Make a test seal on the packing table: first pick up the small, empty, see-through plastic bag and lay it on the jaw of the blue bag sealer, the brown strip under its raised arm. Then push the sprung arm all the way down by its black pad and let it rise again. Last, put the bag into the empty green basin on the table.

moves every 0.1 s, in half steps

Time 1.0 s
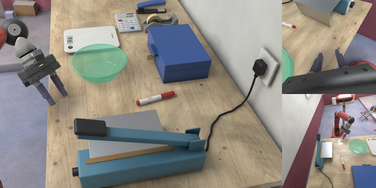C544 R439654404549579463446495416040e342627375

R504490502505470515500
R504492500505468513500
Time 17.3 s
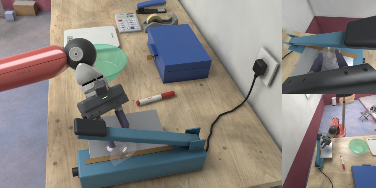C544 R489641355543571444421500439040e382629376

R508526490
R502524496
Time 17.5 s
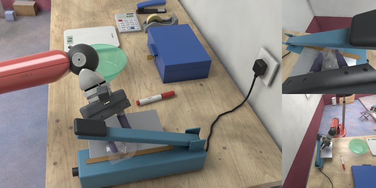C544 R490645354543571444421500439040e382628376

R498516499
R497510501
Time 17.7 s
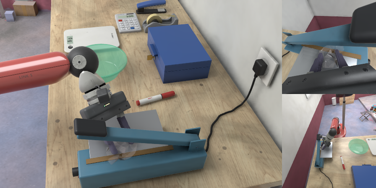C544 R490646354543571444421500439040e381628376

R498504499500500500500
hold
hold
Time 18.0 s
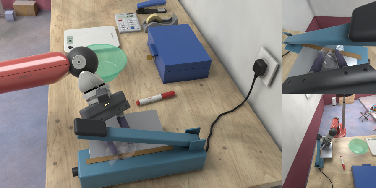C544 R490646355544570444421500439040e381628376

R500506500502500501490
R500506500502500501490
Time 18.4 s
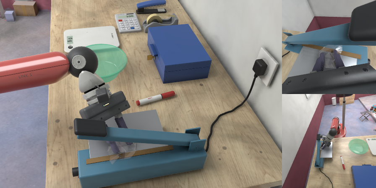C544 R490646355544570443421500439023e381627376

R501506498501500503490
R501506498501500503490
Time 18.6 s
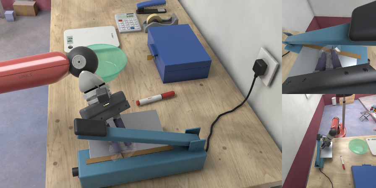C544 R490646355543570443421500439013e381628377

R501506498502500501490
R498506499502500501497
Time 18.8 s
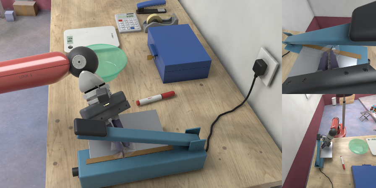C544 R490646354544570444421500439006e381628377

hold
hold
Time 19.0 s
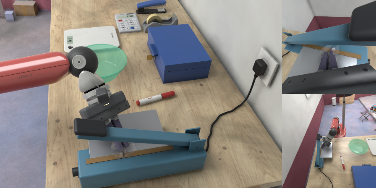C544 R490646355544570444421500439006e381628377

R500506500502500501495
hold
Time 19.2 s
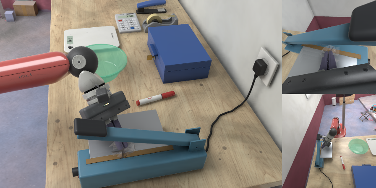C544 R490646355544570444421501439002e381628376

R499504497
R498498499
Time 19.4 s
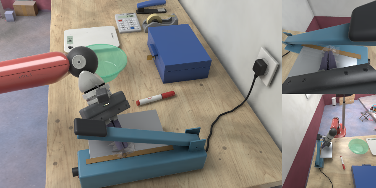C544 R490646355544570444421500439002e381628376

R496492505
R489478517503498503500
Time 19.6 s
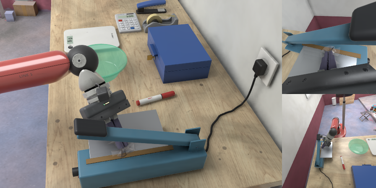C544 R490645356543571444421500439002e381628377

R480466528505496504500
R474466541507492505500
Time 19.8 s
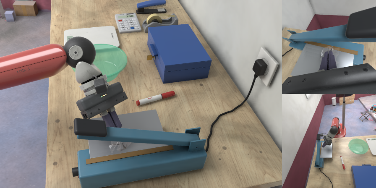C544 R488641360543573446422500437002e381628377

R471470549508492506500
R476480542507494505500
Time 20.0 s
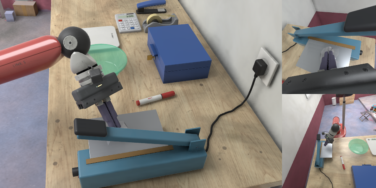C544 R485639364543575449424500436002e380627378

R484488528505494504500
R491494511
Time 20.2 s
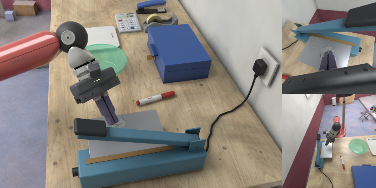C544 R484637368543576451425500434002e380627379

hold
hold
hold
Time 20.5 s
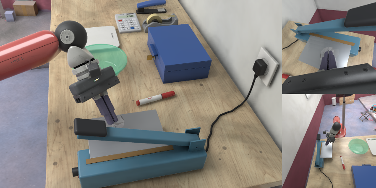C544 R483637368543576452425500434002e380627379

R495500513500496500500
R491500531501492503500
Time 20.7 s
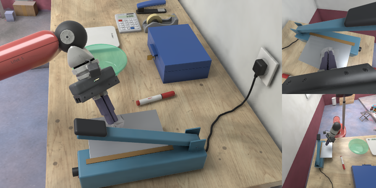C544 R483637368543576452425500433002e379627379

R486498559501486503500
R481500583501478503500
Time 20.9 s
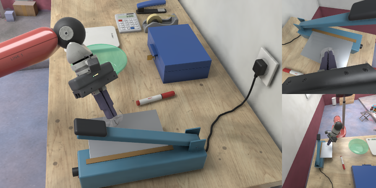C544 R482637373544577454428500431002e378626381

R477498599503474503500
R475498602503474503500
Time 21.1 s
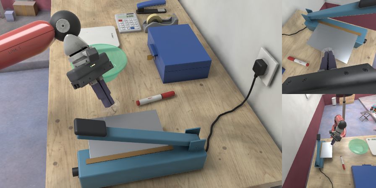C544 R479637386548578460436499423002e375625383

R477500603503474503500
R476500605503472503500
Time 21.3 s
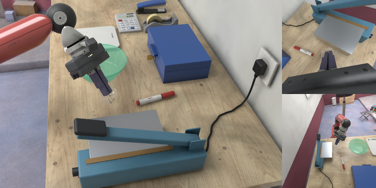C544 R477637398551579465444499417002e373624386

R474502604505472504500
R474500604503474503500
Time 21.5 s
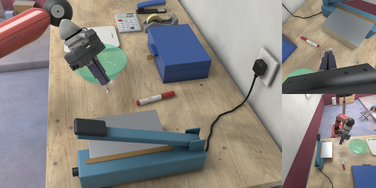C544 R475638406552580470451499413002e372625388

R474500604503474503500
R476502605503474503500
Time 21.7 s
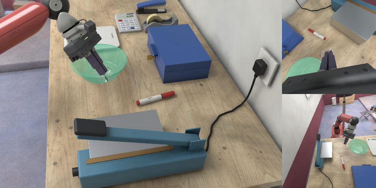C544 R473638418554581475460499409002e372626392

R475510602502474505500
R475520598502478505500
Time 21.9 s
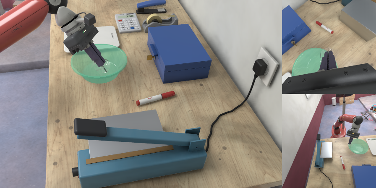C544 R470638429555582481469499405002e373628396

R479534589502482505500
R481544577504486506500
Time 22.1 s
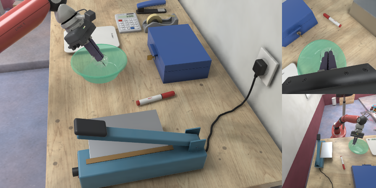C544 R467642442554583487478499403002e374630400

R485552557503490508500
R490554535502494510500
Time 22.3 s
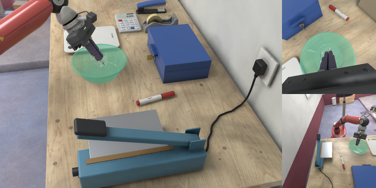C544 R466648449552585490481500402002e374631402

R495554517504496512500
R497548507504498512500
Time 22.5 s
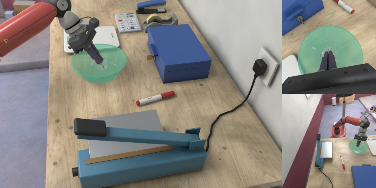C544 R466654452548587492483500401002e375632402

R497536503501500509500
R497522501500500504500
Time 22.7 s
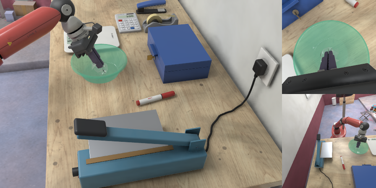C544 R465659452545589492483500401002e376633402

R498510499501500503500
hold
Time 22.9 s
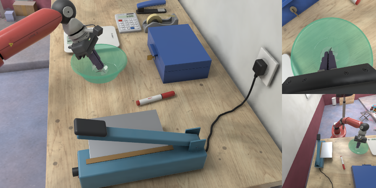C544 R465660453544589492483500401002e376633402

hold
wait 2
R499498497500500500538
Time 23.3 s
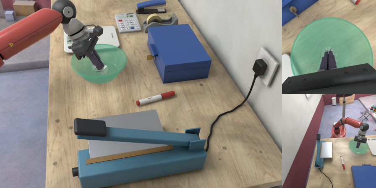C544 R465660453544589492483500401002e376633402

hold
hold
